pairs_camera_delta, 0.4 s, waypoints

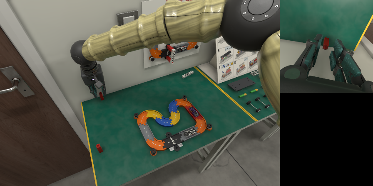R -194 -10 721, 1 57 82, -97 22 -14, 29. Base. Camera 583, -5 -69 -72

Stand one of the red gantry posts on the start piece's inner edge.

position x=+1 y=+25 z=+26 rotation rx=+0.6 ry=+0.3 rz=+1.0
